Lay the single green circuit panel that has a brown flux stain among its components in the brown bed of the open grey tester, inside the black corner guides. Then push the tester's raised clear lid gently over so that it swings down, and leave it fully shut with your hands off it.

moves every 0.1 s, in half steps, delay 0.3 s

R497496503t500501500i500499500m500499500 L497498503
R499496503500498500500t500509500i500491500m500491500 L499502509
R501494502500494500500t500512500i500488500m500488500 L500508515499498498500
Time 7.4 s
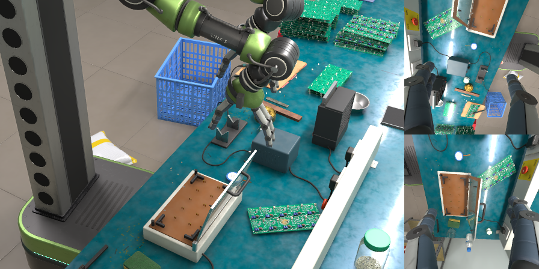C539 R525714518500600500594500465126t500425646i512574647m488574647e466628541 L530702558500600500406500535126t500575645i512426647m488426647e491620613

R507490501500484500500t500511500i500489500m500489500 L502520532
R513486501499474498500t500510499i500490499m500490499 L504536548497496497500
R520482501499464498500t500508500i500494500m500494500 L504552568496494495500
R524478501499456498500t500509501i500494501m500494501 L500566586495492493500
R529472501497452499500t500503500i500497500m500497500 L494572602495490493500
R529470501497450499500t500506500i500495500m500495500 L488574609495490493500
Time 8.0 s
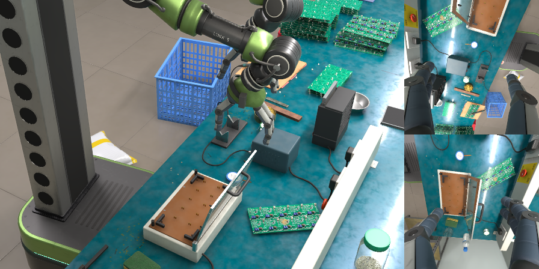C539 R527713518500600500596500471103t500439646i512559647m488559647e467626541 L531705561501600500406501534126t500575645i512426647m488426647e490624616

R530468501497448499500t500518499i500486500m500486500 L476572611497492493500
R528466499500448500500t500502500i500499500m500499500 L468566612496492491500
R528466499498448501500t500495499 L457560612496494491500
R530464499498450501500 L448554612497494493500
R530464499498450501500i500503499m500503499 L437546610497496493500
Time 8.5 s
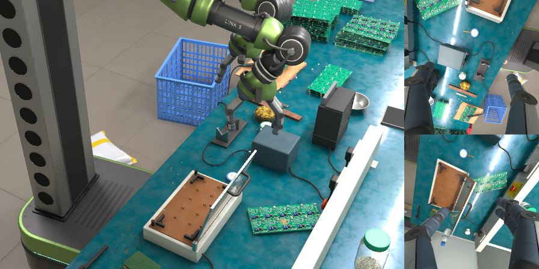C539 R533709517501600500600499504081t500452646i512550647m488550647e472622543 L530720580505600497404506528126t500575645i512426647m488426647e482639633

R532464500498448501500t500498500 L430538608499496492500
R532464500500448500500 L423528607499496492500
R532466498500448500500 L417520605499496492500
R531466496500450500500 L411510601499498492500
R533466495498448501500 L405500597499500492500
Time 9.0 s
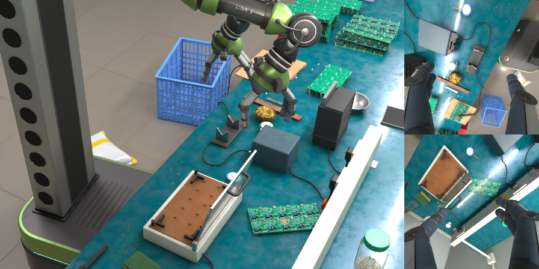C539 R540702517501600500592500539088t500447645i512552647m488552647e476618545 L520731603511599495404512524126t500575645i512426647m488426647e464651652

R532466498498448501500 L401490592
R532466498498448501500 L400482588500502494500
R529468497500450500500 L400474584500502494500
R531468496500450500500 L399466580500504494500
R531468496500448500500 L406460573500504496500
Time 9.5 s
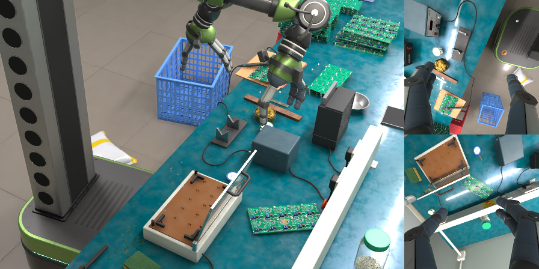C539 R547696516500600500571500570089t500447645i512552646m488552646e478616547 L502733623516598493404517523126t500575645i512426647m488426647e440655669

R531466496500448500500 L417460562500504496500
R529468497500448500500 L435464548
R531468496500450500500 L453474532499502498500
R531468496500450500500 L473482519
R533468495499450498500 L486492508
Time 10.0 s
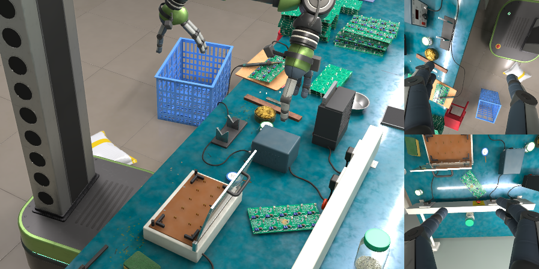C539 R554689515500600500542500591089t500447645i512552646m488552646e478616549 L483726639520598493406521525126t500575645i512426647m488426647e417650683

R531468496499450498500
R527472498499454498500
R521476498500464500500
R513482499500474500500
R506488498
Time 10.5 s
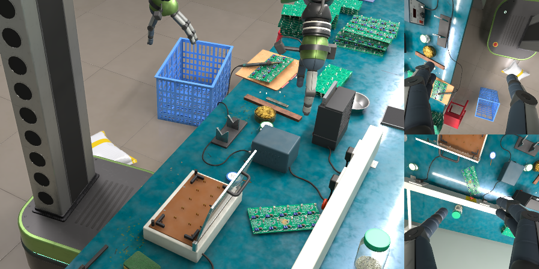C539 R561683515500600500507500600089t500447645i512552646m488552646e478617549 L477723644521598492406522526126t500575645i512426647m488426647e410647687

R502494499
R497498499500498500500
R498498501
hold
hold
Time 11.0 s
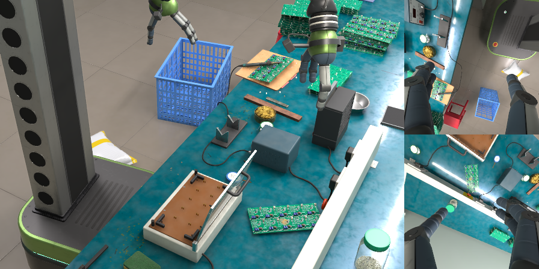C539 R564680514500600500489500599089t500447645i512552646m488552646e478617549 L477723643521598492406522526126t500575645i512426647m488426647e410647688

hold
hold
R496496500 L498498501
R494496500 L496498502
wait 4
R498500501 L498502501
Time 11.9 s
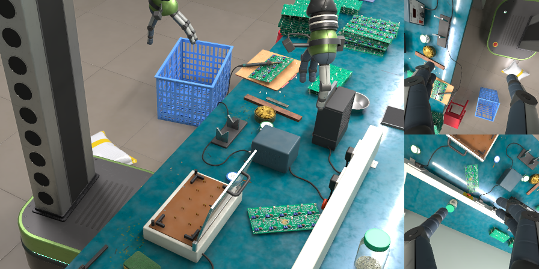C539 R564680514499600500488500599089t500447645i512552646m488552646e477618549 L477723644521598492406522526126t500575645i512426647m488426647e410647688

R498506501e502506499 L498506501e503508501
R498512501e500514500 L498514501e503516501
R496522502e500524500 L499522498e503526501
R496530500e500532500 L497532499e503534501
R497540499e502540499 L498540501e502542499
R497550499e502548499 L498550501e502552499
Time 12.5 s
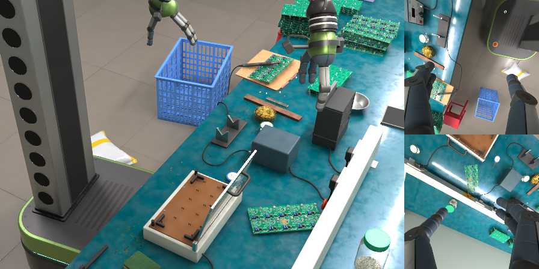C539 R564681514499600500488500599089t500447645i512552646m488552646e477619549 L477724644521598492406522526126t500575645i512426647m488426647e410648688

R498556501e502552499 L498558501e502556499
R498564501e502554499 L498564501e504558498
R498564501e502554499 L498566501e504558498
R498564501e502554499 L500564500e504558498
R498560501e502554499 L500562500e504558498
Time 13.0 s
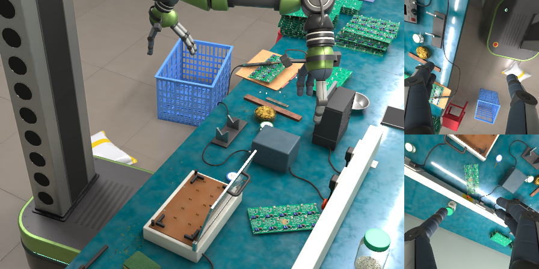C539 R564691514499600500488500599089t500447645i512552646m488552646e477627549 L477734644521598492406522526126t500575645i512426647m488426647e410656688

R498558501e502554499 L499558498e504558500
R498554501e502556499 L497556499e503558501
R497554499e499556498 L497556499e503558501
R497554499e499556498 L498556501e502558499
R496554500e499556498 L498554501e500556500
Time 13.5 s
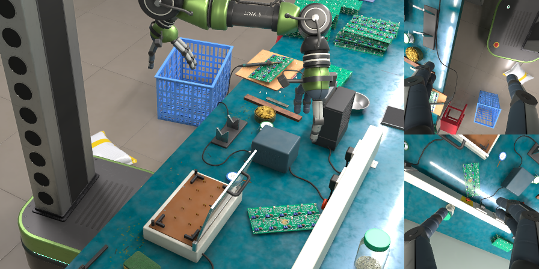C539 R564704514499600500488500599089t500447645i512552646m488552646e477639549 L477747644521598492406522526126t500575645i512426647m488426647e410668687

R498556501e502554499 L498556501e502556499
R498554501e502554499 L498554501e502556499
R498556501e502554499 L498556501e502558499
R498552501e500556500 L498554501e502558499
R498556501e500556500 L498558501e502558499
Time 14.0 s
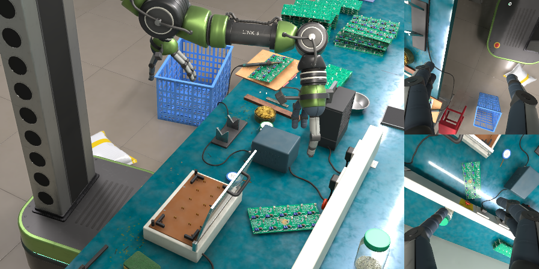C539 R564715514499600500488500599089t500447645i512552646m488552646e477650549 L477759643521598492406522526126t500575645i512426647m488426647e410680687

R498558501e502556499 L498560501e502558499
R498558501e502556499 L498558501e502558499
R497556499e502556499 L500558500e502558499
R497554499e499556498 L500554500e503558501
R497556499e499556498 L498556501e503558501
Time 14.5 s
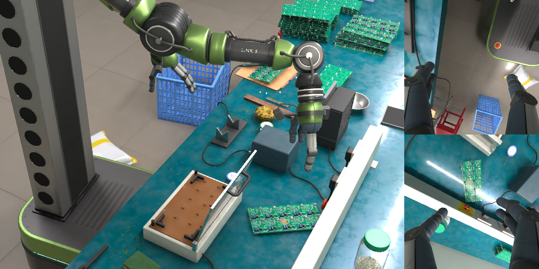C539 R564727514499600500488500599089t500447645i512552646m488552646e477662549 L477771644521598492406522526126t500575645i512426647m488426647e410692687

R498556501e500556500 L498558501e503558501
R498558501e500556500 L498558501e503558501
R498556501e500556500 L497558499e503558501
R498556501e500556500 L499556498e503558501
R498554501e500556500 L500556500e503558501
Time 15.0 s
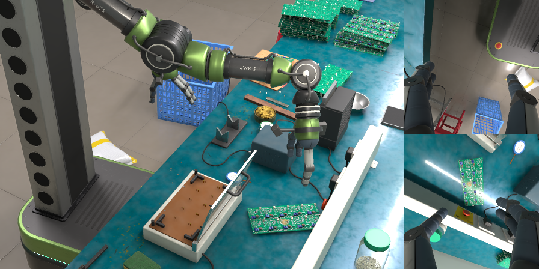C539 R564739514499600500488500599089t500447645i512552646m488552646e477674549 L477782644521598492406522526126t500575645i512426647m488426647e410704687

R498554501e500556500 L500554500e502558499
R498554501e500556500 L498556501e502558499
R498556501e500556500 L498556501e503558501
R498556501e500556500 L498558501e503558501
R497556499e499556498 L498558501e502558499
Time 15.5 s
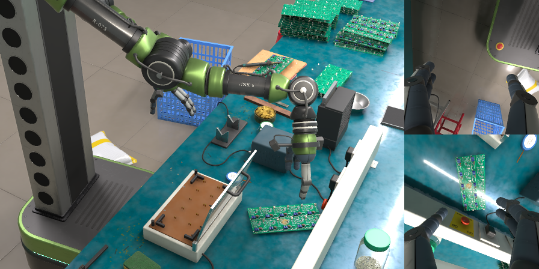C539 R564751514499600500488500599089t500447645i512552646m488552646e477686549 L477794644521598492406522526126t500575645i512426647m488426647e410715687

R497556499e499556498 L498558501e502558499
R497556499e499556498 L498556501e503558501
R498554501e500556500 L500554500e503558501
R498546501e500558500 L500546500e501556502
R498538501e500552500 L500540500e501552502
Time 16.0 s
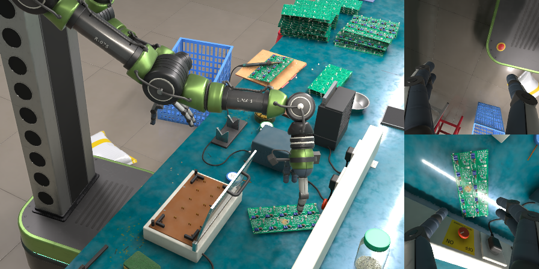C539 R564763514499600500488500599089t500447645i512552646m488552646e477698549 L477806644521598492406522526126t500575645i512426647m488426647e410727687

R498530501e500540500 L498530501e501540502
R498520501e500524500 L498522501e501526502
hold
R498504501
hold
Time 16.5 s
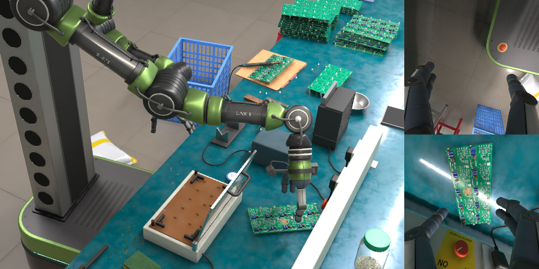C539 R564771514499600500488500599089t500447645i512552646m488552646e477709549 L477815644521598492406522526126t500575645i512426647m488426647e410738688

hold
hold
R497510499
R498522496501500497500
R498536496
R500546496
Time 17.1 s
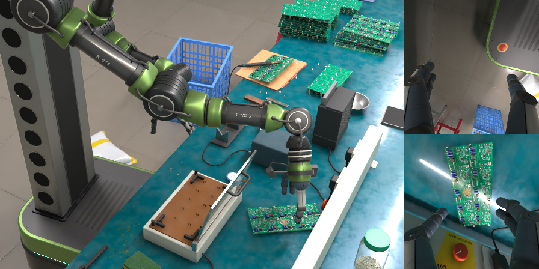C539 R564772514499600500488500599089t500447645i512552646m488552646e477710549 L477816644521598492406522526126t500575645i512426647m488426647e410740688

R499544498
R499538498
R498530501
R498524501
R498518501
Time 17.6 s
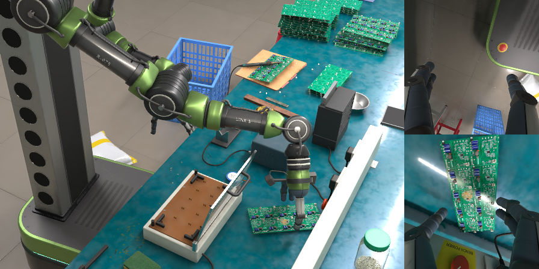C539 R564779514500600500488500599089t500447645i512552646m488552646e478709549 L477816644521598492406522526126t500575645i512426647m488426647e410740688

R500510500
hold
R498506501
Ri500499501m500499501
hold
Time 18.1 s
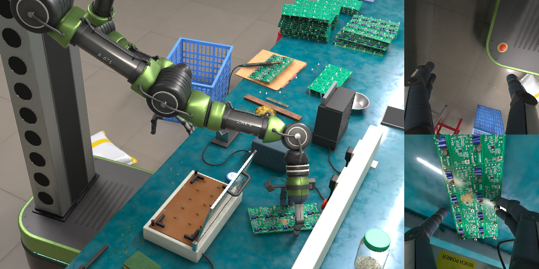C539 R564784514500600500488500599089t500447645i512553646m488553646e480707548 L477816644521598492406522526126t500575645i512426647m488426647e410740688

hold
Rt500509500i500490500m500490500
R496504502t500512500i500488500m500488500
R496502500497500499500t500511500i500488500m500488500
Rt500502500i500497500m500497500
R497502497t500510499i500491500m500491500
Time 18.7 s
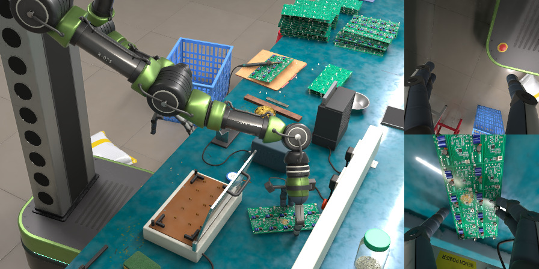C539 R564784514500600501488499599087t500448645i512552646m488552646e480706548 L477816644521598492406522526126t500575645i512426647m488426647e410740687

Rt500519498i500484500m500485500
Rt500520497i500482499m500483499
R496502500i500484500
hold
hold
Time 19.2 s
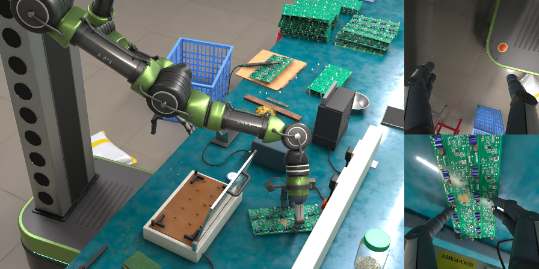C539 R564784514501600501488500599072t500459645i512547646m488547646e480707548 L477816644521598492406522526126t500575645i512426647m488426647e410740687

hold
R497494499
R498486501500498500500
R499478503501492497500
R497472510501484497500
R495476515499472498500
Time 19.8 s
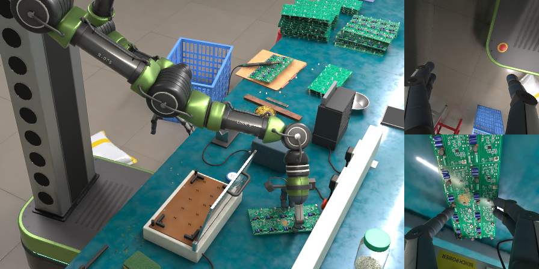C539 R564784514500600501488500599072t500459645i512547647m488547646e480707548 L477816644521598492406522526126t500575645i512426647m488426647e410740688

R494482522500462500500
R493488526500454500500
R493490526500452500500 L499500498
R493490526500450500500
R493490526500450500500
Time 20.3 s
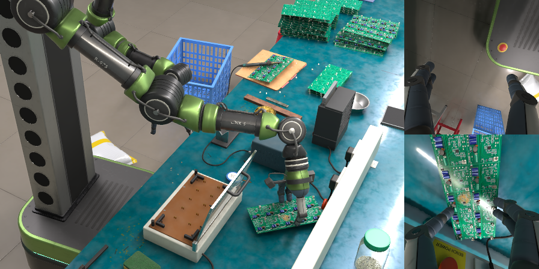C539 R564780516501600501472499596071t500459645i512547647m488547646e475714550 L477816644521598492406522526126t500575645i512426647m488426647e410740688

R492490529500450500500
R492490529499450498500
R494490528499450498500
R493492526499450498500
R495492524500456500500
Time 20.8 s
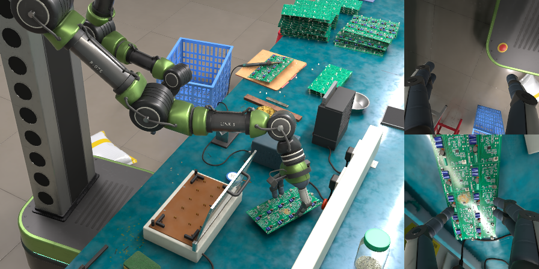C539 R563778522500600501440499580071t500459645i512547647m488547646e468722552 L477816643521598492406522526126t500575645i512426647m488426647e410740688

R496492521500460500500
R496492517500470500500
R496496510500480500500
R496496506
R499496503502496499500
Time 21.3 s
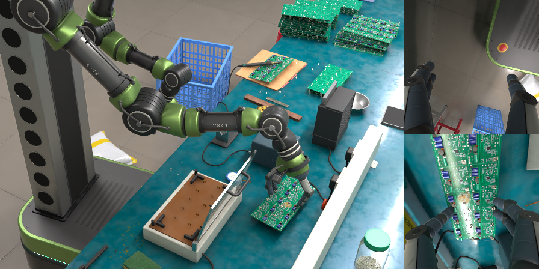C539 R562777527500600501418500557071t500459645i512547647m488547646e463726553 L477816643521598492406522526126t500575645i512426647m488426647e410740688

hold
hold
R497498499
hold
L498498501
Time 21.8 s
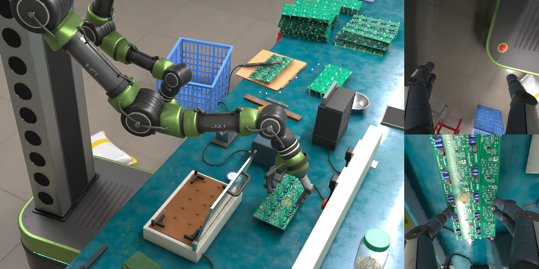C539 R562776528501600501414500551071t500459645i512547647m488547647e462727553 L477816643521598492406522526126t500575645i512426647m488426647e410740688

R498492501e503492501 L498492501e500494500
R498484501e503484501 L498484501e500486500
R498472501e503472501 L498474501e502474499
R498464501e503464501 L498466501e502466499
R498454501e503454501 L498456501e502456499
R498446501e503448501 L500448500e502450499
R500438500e503444501 L500440500e500446500
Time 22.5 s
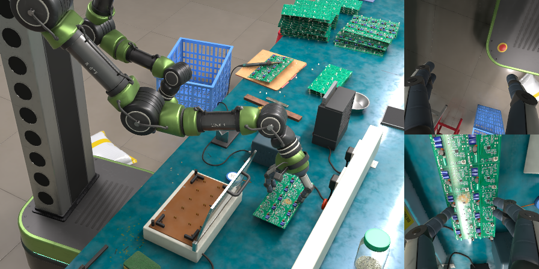C539 R562774528501600502414500552071t500459645i512547647m488547647e462725553 L477814643521598492406522526126t500575645i512426647m488426647e410738688

R500432500e503444501 L500434500e501446502
R498434501e502444499 L498436501e501446502
R498438501e502444499 L498440501e501446502
R497444499498500501500e502444499 L498444501e501446502
R497444499e502444499 L500446500e503446501
